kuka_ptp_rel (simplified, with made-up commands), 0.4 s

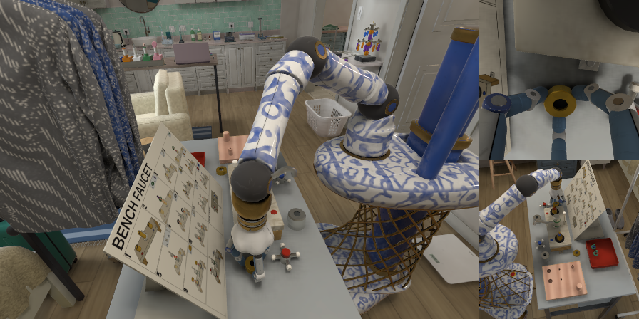R joints -23 57 38 79 -38 57 -98, 451 397 15, 0 0 -100, -97 24 0, 35, tips 0 -24 146, 23 13 146, -23 13 146. Torso joints 518. Base. Camera 446 729 536, 6 -83 -56, -100 -4 -4

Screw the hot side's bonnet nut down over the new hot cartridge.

PTP_REL {A1 1.83, A2 -2.93, A3 3.11, A4 -0.25, A5 0.49, A6 4.10, A7 -7.79}
GRIP(21.0)
